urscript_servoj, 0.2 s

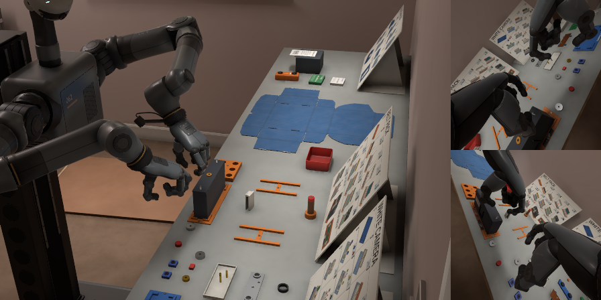R joints -3 86 10 136 85 -61 17, 476 -265 1008, 0 4 -100, 86 51 2, 29, tips 17 16 108, 27 78 109, 6 44 75, -13 40 66. L joints 101 38 -81 99 -109 66 -119, 492 -115 1001, 3 5 -100, -89 45 0, 20, tips 17 -21 107, 26 -71 109, 6 -44 75, -13 -40 67. Torso joints 614. Base. Camera 929 -1412 1789, -23 85 -47, 97 24 -3
servoj([-0.0449, 1.5030, 0.1788, 2.3713, 1.4757, -1.0674, 0.2928]) # right
rq_move(179) # right
set_thumb([0.017, 0.016, 0.108]) # right
set_index([0.027, 0.078, 0.109]) # right
set_middle([0.006, 0.044, 0.075]) # right
set_ring([-0.013, 0.040, 0.066]) # right
servoj([1.7603, 0.6677, -1.4133, 1.7297, -1.9033, 1.1578, -2.0708]) # left
rq_move(202) # left
set_thumb([0.017, -0.021, 0.107]) # left
set_index([0.026, -0.071, 0.109]) # left
set_middle([0.006, -0.044, 0.075]) # left
set_ring([-0.013, -0.040, 0.067]) # left
set_torso([0.614])
set_base([0.000, 0.000, 0.0000])

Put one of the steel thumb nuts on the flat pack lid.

servoj([-0.1404, 1.4291, 0.3663, 2.2623, 1.6595, -1.1881, -0.0563]) # right
set_index([0.026, 0.078, 0.109]) # right
set_middle([0.006, 0.044, 0.074]) # right
set_ring([-0.013, 0.040, 0.067]) # right
servoj([1.7401, 0.5541, -1.4466, 1.6505, -1.9677, 1.1216, -2.0475]) # left
rq_move(201) # left
set_thumb([0.018, -0.021, 0.107]) # left
set_index([0.026, -0.072, 0.108]) # left
set_middle([0.006, -0.045, 0.075]) # left
set_base([0.000, 0.000, -0.0001])
